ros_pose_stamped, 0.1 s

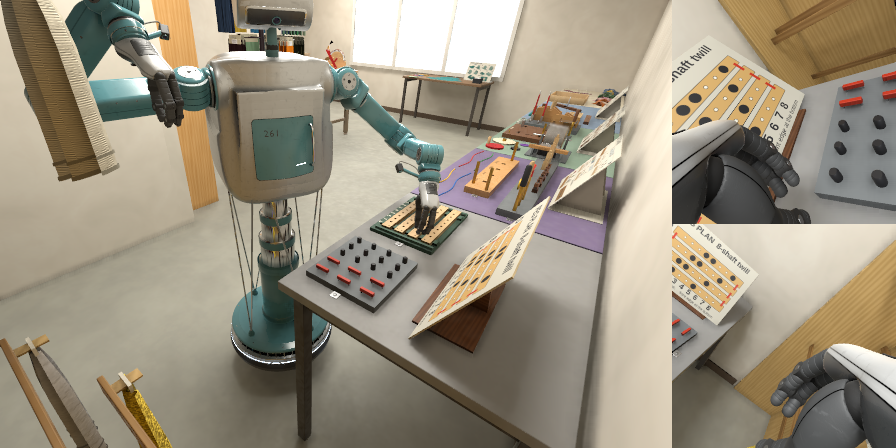R 356 -330 432, 0 0 -100, 95 30 0, 33, tips 15 23 124, 24 71 125, 6 70 125. L 483 283 93, 0 -13 -99, -92 38 -5, 22, tips 15 -28 125, 24 -65 125, 6 -65 125. Base. Camera 1105 -369 595, -75 43 -50, 48 88 4
right_pose: {position: {x: 0.3563, y: -0.3299, z: 0.4324}, orientation: {x: 0.593, y: 0.805, z: 0.000, w: 0.001}}
right_gripper: {position: 0.0328}
right_thumb: {thumb_x: 0.0147, thumb_y: 0.0228, thumb_z: 0.1244}
right_index: {index_x: 0.0238, index_y: 0.0707, index_z: 0.1251}
right_middle: {middle_x: 0.0061, middle_y: 0.0705, middle_z: 0.1252}
left_pose: {position: {x: 0.4830, y: 0.2825, z: 0.0928}, orientation: {x: 0.555, y: -0.829, z: 0.056, w: 0.036}}
left_gripper: {position: 0.0221}
left_thumb: {thumb_x: 0.0148, thumb_y: -0.0281, thumb_z: 0.1247}
left_index: {index_x: 0.0237, index_y: -0.0651, index_z: 0.1255}
left_middle: {middle_x: 0.0062, middle_y: -0.0652, middle_z: 0.1248}
base: {forward: 0.0000, left: 0.0000, turn_left: 0.000}

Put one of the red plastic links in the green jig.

right_pose: {position: {x: 0.3563, y: -0.3299, z: 0.4325}, orientation: {x: 0.593, y: 0.805, z: 0.001, w: 0.001}}
right_gripper: {position: 0.0327}
right_thumb: {thumb_x: 0.0148, thumb_y: 0.0225, thumb_z: 0.1245}
left_pose: {position: {x: 0.4992, y: 0.2404, z: 0.0838}, orientation: {x: 0.484, y: -0.873, z: 0.045, w: 0.030}}
left_gripper: {position: 0.0219}
left_thumb: {thumb_x: 0.0155, thumb_y: -0.0285, thumb_z: 0.1247}
left_index: {index_x: 0.0237, index_y: -0.0657, index_z: 0.1254}
left_middle: {middle_x: 0.0063, middle_y: -0.0653, middle_z: 0.1248}
base: {forward: 0.0000, left: 0.0003, turn_left: 0.000}
